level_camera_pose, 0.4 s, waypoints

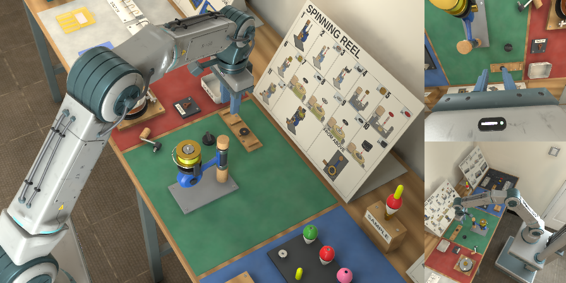R 41 986 916, -1 100 -1, -50 0 86, 31. Base. Camera 1168, 0 78 63, 100 0 0
R510747479499600499450500586031 B500500500

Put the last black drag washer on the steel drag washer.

R520770492500600500450500587031
